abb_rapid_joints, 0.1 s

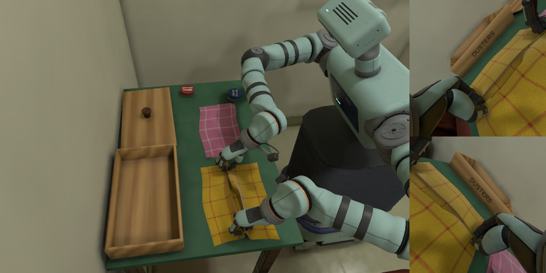R joints 120 16 -76 79 90 -109 125, 594 146 12, 2 0 -100, 100 -2 2, 1, tips 14 40 101, 17 53 104, 3 54 104. L joints 82 101 -57 118 88 -63 67, 597 342 12, 2 0 -100, -100 2 -2, 2, tips 14 -30 103, 18 -40 105, 3 -50 103. Torso joints 44. Base. Camera 742 627 723, -9 -66 -75, -99 14 0
T_ROB_R: MoveAbsJ [120.4,15.6,-75.9,78.8,90.0,-108.6,125.5], vmax, fine, tool0;
T_ROB_R: g_MoveTo 0.8;
T_ROB_R: Set_thumb [14.4,40.1,100.7];
T_ROB_R: Set_index [16.8,53.4,104.4];
T_ROB_R: Set_middle [3.3,53.5,104.4];
T_ROB_L: MoveAbsJ [82.0,100.7,-56.8,117.5,88.0,-63.2,66.7], vmax, fine, tool0;
T_ROB_L: g_MoveTo 2.3;
T_ROB_L: Set_thumb [13.5,-29.8,103.4];
T_ROB_L: Set_index [17.8,-39.8,104.7];
T_ROB_L: Set_middle [3.0,-49.8,103.4];
Set_torso [44.5];
Set_base [0.0,0.0,0.0];

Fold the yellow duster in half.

T_ROB_R: MoveAbsJ [121.6,16.5,-75.4,79.7,91.9,-109.9,126.0], vmax, fine, tool0;
T_ROB_R: g_MoveTo 0.0;
T_ROB_R: Set_thumb [15.6,54.1,93.4];
T_ROB_R: Set_index [16.7,38.8,99.4];
T_ROB_R: Set_middle [3.7,45.8,101.4];
T_ROB_L: MoveAbsJ [82.9,101.7,-56.0,117.5,90.5,-64.3,65.6], vmax, fine, tool0;
T_ROB_L: g_MoveTo 0.0;
T_ROB_L: Set_thumb [15.5,-54.4,92.3];
T_ROB_L: Set_index [15.1,-22.7,95.7];
T_ROB_L: Set_middle [3.7,-44.2,101.4];
